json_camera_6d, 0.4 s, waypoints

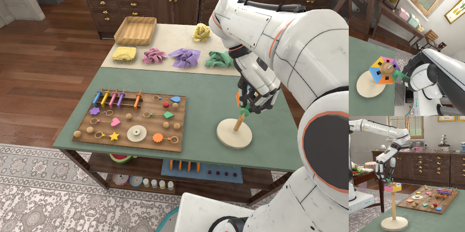R 258 -39 598, -2 67 74, 84 41 -35, 6, tips 21 53 176, 33 80 178, 9 80 177, -14 61 79, -31 60 72. Base. Camera 1513, 0 -62 -79
{"arm": {"position": [0.258, -0.039, 0.598], "rotation": [0.540, -0.617, 0.572, 0.841, 0.415, -0.347], "gripper": 0.006, "thumb": [0.021, 0.053, 0.176], "index": [0.033, 0.080, 0.178], "middle": [0.009, 0.080, 0.177], "ring": [-0.014, 0.061, 0.079], "little": [-0.031, 0.060, 0.072]}, "base": [0.000, 0.000, 0.000]}

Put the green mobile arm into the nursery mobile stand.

{"arm": {"position": [0.257, -0.037, 0.601], "rotation": [0.542, -0.626, 0.561, 0.840, 0.400, -0.365], "gripper": 0.000, "thumb": [0.027, 0.088, 0.162], "index": [0.030, 0.063, 0.171], "middle": [0.008, 0.064, 0.169], "ring": [-0.015, 0.061, 0.079], "little": [-0.031, 0.060, 0.073]}, "base": [0.000, 0.000, 0.000]}
